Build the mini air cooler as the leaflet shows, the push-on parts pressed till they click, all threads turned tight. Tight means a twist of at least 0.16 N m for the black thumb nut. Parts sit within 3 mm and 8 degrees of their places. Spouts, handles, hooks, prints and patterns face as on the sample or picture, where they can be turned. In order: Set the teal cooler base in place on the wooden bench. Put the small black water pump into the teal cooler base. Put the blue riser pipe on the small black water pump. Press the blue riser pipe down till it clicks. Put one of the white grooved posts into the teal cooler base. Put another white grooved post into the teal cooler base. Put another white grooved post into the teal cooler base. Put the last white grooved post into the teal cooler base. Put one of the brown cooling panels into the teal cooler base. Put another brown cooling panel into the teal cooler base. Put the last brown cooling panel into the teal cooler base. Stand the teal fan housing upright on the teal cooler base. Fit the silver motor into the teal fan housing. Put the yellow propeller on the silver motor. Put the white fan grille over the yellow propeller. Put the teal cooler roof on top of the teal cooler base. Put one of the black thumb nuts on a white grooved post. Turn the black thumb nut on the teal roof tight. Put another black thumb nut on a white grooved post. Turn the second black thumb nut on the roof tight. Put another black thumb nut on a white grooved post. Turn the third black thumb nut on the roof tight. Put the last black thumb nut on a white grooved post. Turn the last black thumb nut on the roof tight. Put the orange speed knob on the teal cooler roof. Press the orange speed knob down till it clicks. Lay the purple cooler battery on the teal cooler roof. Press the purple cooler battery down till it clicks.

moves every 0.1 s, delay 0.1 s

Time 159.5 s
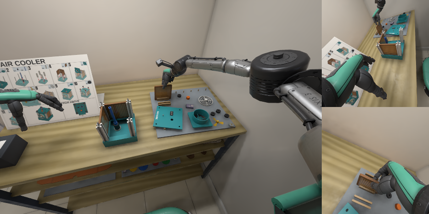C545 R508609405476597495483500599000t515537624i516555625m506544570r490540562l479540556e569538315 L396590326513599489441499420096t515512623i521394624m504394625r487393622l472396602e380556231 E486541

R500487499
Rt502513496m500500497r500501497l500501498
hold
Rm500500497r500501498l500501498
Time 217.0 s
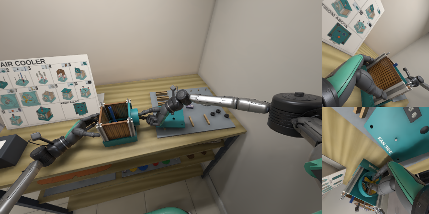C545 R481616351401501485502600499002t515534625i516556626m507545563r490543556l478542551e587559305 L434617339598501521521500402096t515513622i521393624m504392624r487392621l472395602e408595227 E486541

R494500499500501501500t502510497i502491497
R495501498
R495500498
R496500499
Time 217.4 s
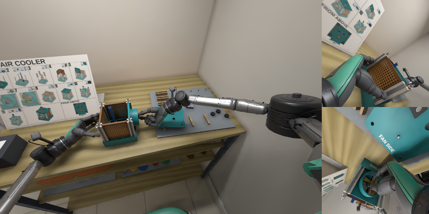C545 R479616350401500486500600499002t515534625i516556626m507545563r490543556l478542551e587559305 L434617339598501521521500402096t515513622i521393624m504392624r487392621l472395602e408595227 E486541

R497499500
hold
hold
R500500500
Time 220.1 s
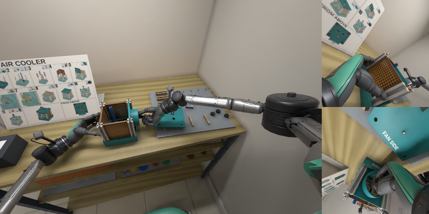C545 R475616351401501488501600500000t516539623i518547623m507545563r490543556l478542551e584560306 L435617341597502523523500403096t514514622i521393624m504394625r487392621l472395602e408595227 E486541

L519501502m500493500
hold
Lm500492500
Lt502497501i501500500
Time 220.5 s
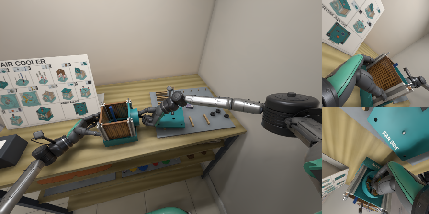C545 R475616351401501488501600500000t516539623i518547623m507545563r490543556l478542551e584560306 L435617341597502523523500403096t514514622i521393624m504394624r487392621l472395602e408595227 E486541

R483500491
R485500491 L517500501m500491500
R487500492 L514500501t502497501
R491500493 L511500501i500501500m499491500
R495500494 L507500500
R499500495 L503500500m499492499
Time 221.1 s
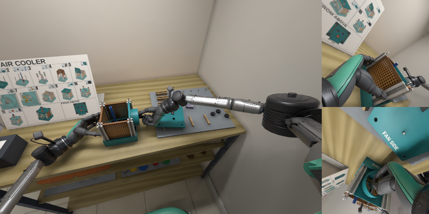C545 R476616351401500487500600499000t515539623i517547623m507545563r490543556l478542551e585560306 L435617340598502522522500402096t515513623i522393623m504392625r487392621l472395602e408595227 E486541

R501501496 L500500499t502499500
R503501497 L497499499t502500500m499494498
R504501498i508465474 L496499499t502501500
Lt501502499m500501499
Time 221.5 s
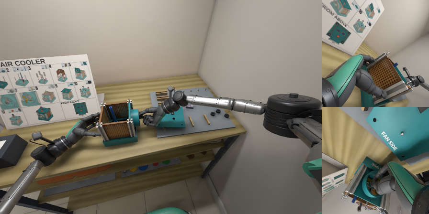C545 R477616350401500486500600499000t516542622i517548624m507545563r490543556l478542551e585560305 L435617340598501521521500402096t517511623i522393623m504386624r487392621l472395602e408595227 E486541

L498500500t499502499m500506500
Rt505536478 Lt498501500e497497500
Lt498501500m500504501
hold
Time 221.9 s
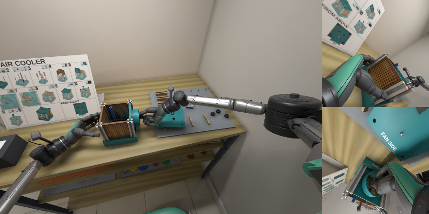C545 R477616350401500486500600499000t516542622i517548624m507545563r490543556l478542551e586560305 L434617340598501522522500402096t516514622i522393623m504391624r487392621l472395602e408595227 E486541

hold
Rt504532482i507468478m500500501
Rt502515493i503485491m500499505r500499502l500500502
Rt500494501i499508500m500501507r500498507l501498504
Rt499486502i498517501m500499509r500498506l501498507
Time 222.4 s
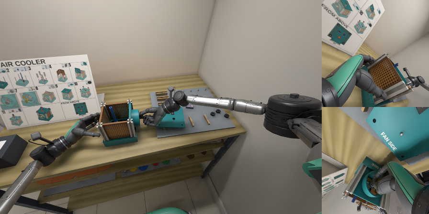C545 R477616350401500486500600499000t516542622i517548624m507545564r490542556l478542552e586560305 L434617340598501522522500402096t515514622i522393623m504392625r487392621l472395602e408595227 E486541

Rt499485502i498519502m500499507
R501501499t499488502i497517502r500500502l501499504
Rt500497501i499504501r500500502l500500502
Ri500498500r500500502l500500501
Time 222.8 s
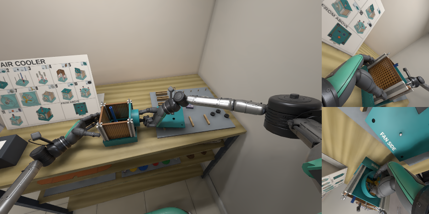C545 R477616350401500486500600499013t515527624i515567625m507544574r490541563l479539558e586560305 L434617340598501522522500402096t515514622i522393623m504392625r487392621l472395602e408595227 E486541

R502500501t500502500r500500502
R505500501
R511499503501499500500t500496500i500504500r500500501
R517498505502498498500e508493499
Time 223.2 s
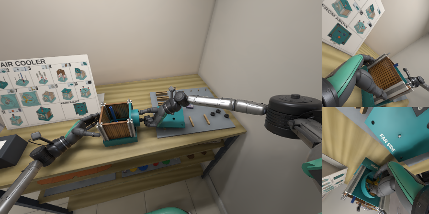C545 R479616350401500486500600499012t515528625i515566625m507544574r490540565l478539559e586560305 L434617340598501522522500402096t515514622i522393623m504392625r487392621l472395602e408595227 E486541

R524497510505496496500e508490500
R528495513507494494500e508488500
R531494516510491492500e507487501
R531493517512490490500
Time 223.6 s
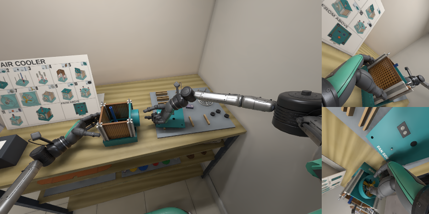C545 R488615354402507480506600507018t515524625i515570625m507544574r490540566l478539559e590557305 L434617340598501522522500402096t515514622i522393623m504392625r487392621l472395602e407595227 E486541

R531492519513489489500
R530491518513488489500
R530492518512488489500
R530493517512489489500
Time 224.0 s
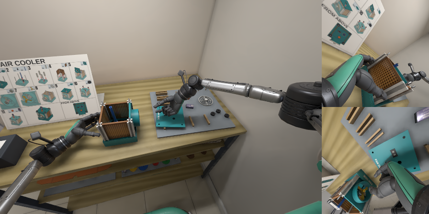C545 R500613360408523470517596524018t515523625i515570625m507544574r490540566l478539559e591551305 L434617340598501522522500402096t515514622i522393623m504392625r487392621l472395602e407594227 E486541

R530492518513489489500
R530492518513489489500
R530492517513489489500e502487501
R530492517513489489500e502487501
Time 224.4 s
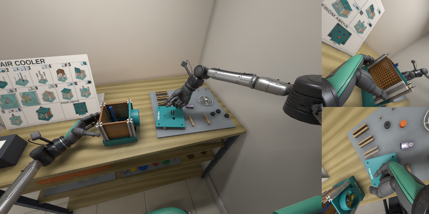C545 R514610368420545461526585545018t515523625i515570625m507544574r490540566l478539559e592547306 L434617340598501522522500402096t515514622i522393623m504392625r487392621l472395602e407594227 E486541

R530493517513489489500e502488501
R529494517513489489500
R529496517513489490500
R529498517513489490500
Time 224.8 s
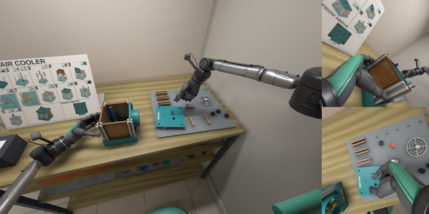C545 R526609375434564459529571564018t515523625i515570625m507544574r490540566l478539559e593542306 L434617340598501522522500402096t515514622i522393623m504392625r487392621l472395602e407594227 E486541

R530502516512489489500
R529504516513489489500
R529506516513489489500
R529507516513489489500
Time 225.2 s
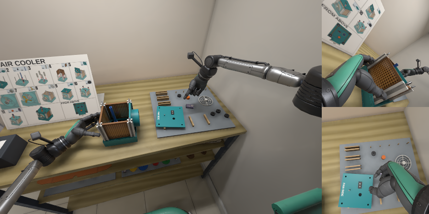C545 R539610382451579463527554580018t515523625i515570625m507544574r490540566l478539559e594541305 L434617340598501522522500402096t515514622i522393623m504392625r487392621l472395602e407594227 E486541

R530507516513489489500e504496498
R530507515513489489500
R529506515513489489500
R529507515513489489500
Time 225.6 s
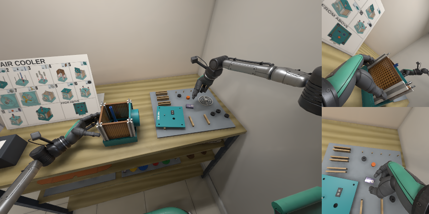C545 R552613389469591471520536591018t515523625i515570625m507544574r490540566l478539559e596540305 L434617340598501522522500402096t515514622i522393623m504392625r487392621l472395602e407594227 E486541

R529508515513489489500
R530508515513489489500
R529508515513489490500
R528509515513490490500
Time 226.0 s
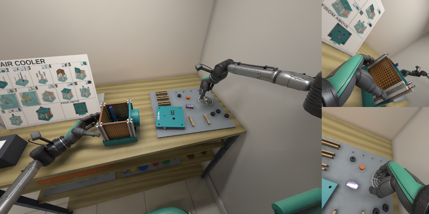C545 R564617395487598485509517598018t515523625i515570625m507544574r490540566l478539559e598541303 L434617340598501522522500402096t515514622i522393623m504392625r487392621l472395602e407594227 E486541

R525512513511491491500
R521514510509493493500
R514514507506495495500
R508512503504497497500
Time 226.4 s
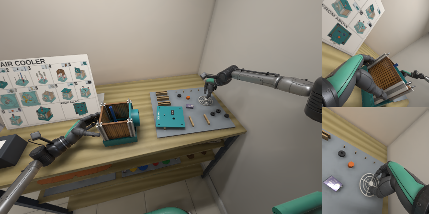C545 R574622401499600498498502600018t515523625i515570625m507544574r490540566l478539559e600544302 L434617340598501522522500402096t515514622i522393623m504392625r487392621l472395602e407594227 E486541

R502508501
R501504500
hold
hold
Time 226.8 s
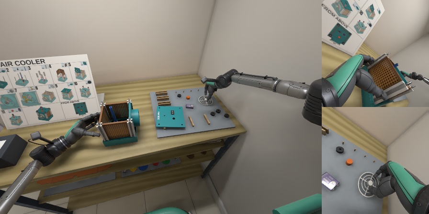C545 R575625402501600500496500600018t515523625i515570625m507544574r490540566l478539559e599545302 L434617340598501522522500402096t515514622i522393623m504392625r487392621l472395602e407594227 E486541

hold
R500501500
R500503500e498498501
R500506500
R501508500
R501510500
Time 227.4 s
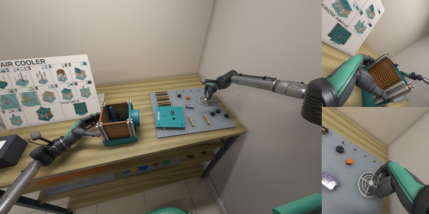C545 R575626402501600500496500600018t515523625i515570625m507544574r490540566l478539559e598545302 L434617340598501522522500402096t515514622i522393623m504392625r487392621l472395602e407595227 E486541

R500509500
R500506500
R500504500
R500502500
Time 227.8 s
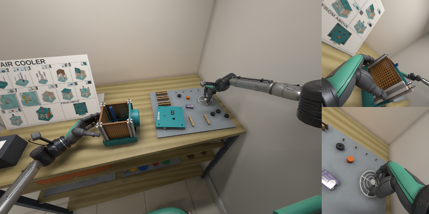C545 R575630402501600500496500600018t515523625i515570625m507544574r490540566l478539559e597547303 L434617340598501522522500402096t515514622i522393623m504392625r487392621l472395602e407594227 E486541

hold
hold
Rt500505500i500498500
Rt500507500i500495500
hold
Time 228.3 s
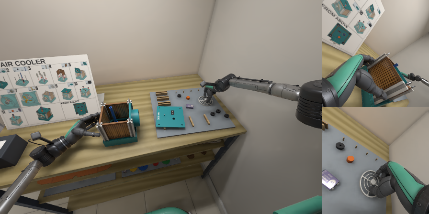C545 R575630402501600500496500600018t515524625i515570625m507544574r490540566l478539559e597547303 L434617340598501522522500402096t515514622i522393623m504392625r487392621l472395602e407595227 E486541

Rt500506500i500495500
Rt500505500i500495500
Rt500505500i500495500
Rt500506500i500501500
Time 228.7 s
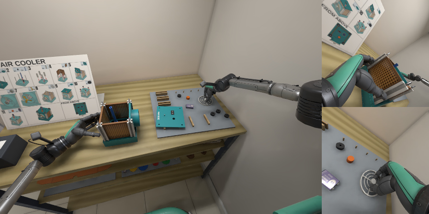C545 R575630402501600500496500600007t515532625i515564626m507544574r490540566l478539559e597547303 L434617340598501522522500402096t515514622i522393623m504392625r487392621l472395602e407595227 E486541

Rt500508498i501493498m500500499
Rt501514495i502484495m500500497r500500497l501500497
Rt502518492i504477492
R500499500i504479492m500500497r500500497
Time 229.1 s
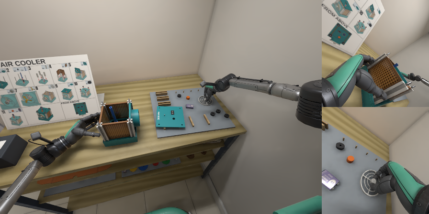C545 R575630402501600500496500600004t515534625i515564626m507544573r490540565l479539559e597547303 L434617340598501522522500402096t515514622i522393623m504392625r487392621l472395602e407594227 E486541

R500493500t502521492i503479492m500500497r500500497l501500498
R500487500i502480493m500500497l500500498
R501484500t502515496i502486496m500500497r500500497l500500498
R501485499t502510497i502491497m500500497r500500497l500500498
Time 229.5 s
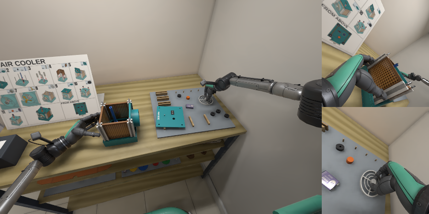C545 R575628402501600500496500600004t515534624i515562625m507544569r490540561l479539555e598546302 L434617340598501522522500402096t515514622i522393623m504392625r487392621l472395602e407594227 E486541

R500490500m500500497l500501498
Rm500500497r500501498l500501498
R500499500t501510497m500500497l500501498
hold
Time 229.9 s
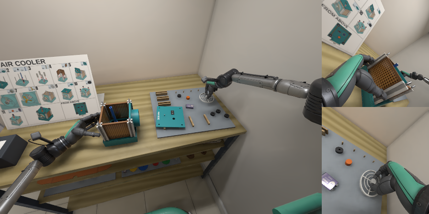C545 R576624402501600500496500600005t515534624i516563625m507544565r491540558l479540553e599545302 L434617340598501522522500402096t515514622i522393623m504392625r487392621l472395602e407595227 E486541

Rm500501498r499501499l500501499
R498499499499500500500
R496498498498501501500
R490495495496503503500r500501499
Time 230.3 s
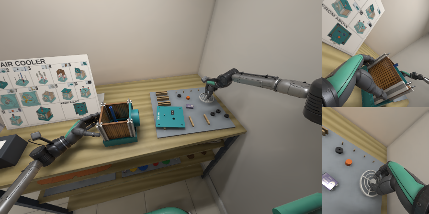C545 R576624402501600500496500600005t515534624i516563625m507545563r490542557l478541551e599545302 L434617340598501522522500402096t515514622i522393623m504392625r487392621l472395602e407594227 E486541

R485493492493506505500
R479490489490508507500
R474489486488510509500
R471487485487510510500e494492505
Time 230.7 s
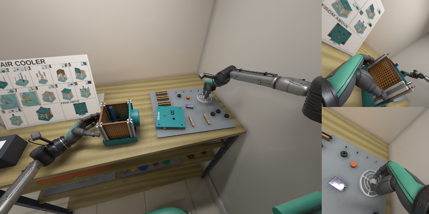C545 R570621398494599491503509600005t515534624i516563625m507545562r490542556l478541551e598544302 L434617340598501522522500402096t515514622i522393623m504392625r487392621l472395602e407594227 E486541

R471487484486511510500
R471487485486511510500t502511497i501489497
R472489484486511510500t502510497i501490497
R471488484486511511500t502512497i501488497
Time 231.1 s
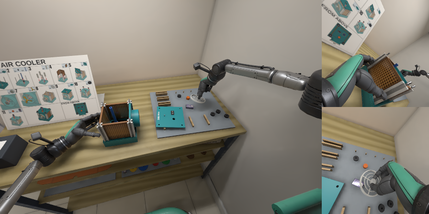C545 R558617392478594475516528595005t515534624i516563625m507545562r490542556l478541551e596541304 L434617340598501522522500402096t515514622i522393623m504392625r487392621l472395602e408595227 E486541

R471487484486511511500t501510497i501490497
R472487484486510510500
R472488484486510510500
R472489483486511510500e495497504
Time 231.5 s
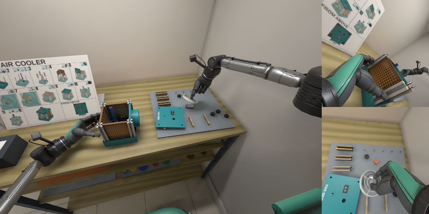C545 R547612386462586465523546586005t516534624i515563625m507545562r490542556l478541551e594541306 L434617340598501522522500402096t515514622i522393623m504392625r487392621l472395602e408595227 E486541

R471490483486511510500
R472492484486511510500t501511497i501489497
R472496483486510511500t501512497i502488497
R472499483486511511500
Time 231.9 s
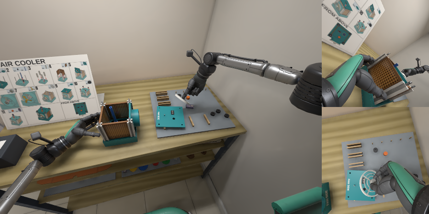C545 R533607378444570456528566569005t516533624i515562625m507545562r490542556l478541551e592540307 L434617340598501522522500402096t515514622i522393623m504392625r487392621l472395602e407594227 E486541

R471501482486511510500t501512496
R471502482486511510500
R471503482487510510500
R471503483487510510500e498507500
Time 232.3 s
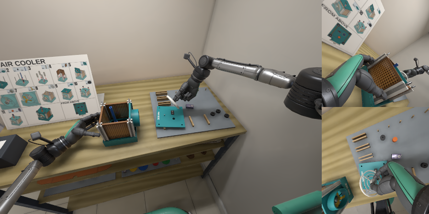C545 R523606372430554454527580553005t516534625i515563626m507545562r490542556l478541551e591543307 L434617340598501522522500402096t515514622i522393623m504392625r487392621l472395602e407594227 E486541

R471503482486511511500e499507499
R472504482486511511500
R472504481486511510500t501513496i502487496
R471503482487511510500t501514496i502486495
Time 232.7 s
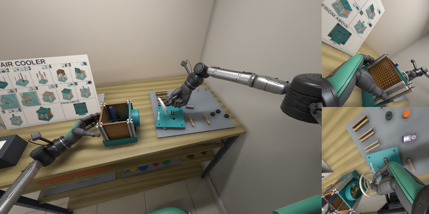C545 R509607364415532458520593530005t516534624i515563626m507545562r490542556l478541551e591547306 L434617340598501522522500402096t515514622i522393623m504392625r487392621l472395602e408595227 E486541

R470503482486511510500
R471504482487510510500t501515495i502485495
R471508482488510509500t501512497i502488497r500501499
R472512484490508508500t501510497i501491497
